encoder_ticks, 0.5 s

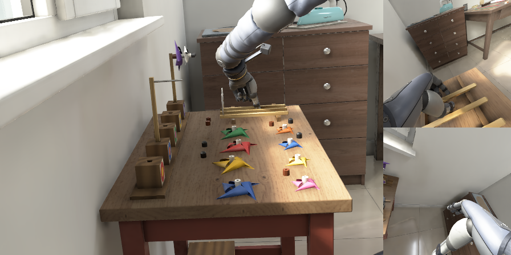R joints 77 49 -50 113 61 -99 50, 545 -226 419, 0 0 -100, 100 0 0, 96, tips 15 -12 123, 21 106 124, 4 106 125, -13 107 122, -28 104 102. L joints 57 24 -84 57 108 -42 -37, 568 61 22, -26 -19 -95, -59 81 0, 8, tips 15 -31 125, 15 -64 126, 6 -43 74, -10 -41 66, -21 -39 59. Torso joints 717. Base. Camera -214 1243 393, 64 -71 -29, -76 -65 -8
2919,2609,1474,3330,2740,924,2616,96,15,-12,123,21,106,124,4,106,125,-13,107,122,-28,104,102,2692,2322,1092,2696,3282,1573,1633,8,15,-31,125,15,-64,126,6,-43,74,-10,-41,66,-21,-39,59,717,0,0,2048

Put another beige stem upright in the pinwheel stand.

2919,2609,1474,3330,2740,924,2616,96,15,-12,123,21,106,124,4,106,125,-13,107,122,-28,104,102,2692,2322,1092,2697,3281,1574,1634,0,15,-39,125,17,-54,126,6,-43,74,-10,-41,66,-22,-40,59,717,0,0,2048
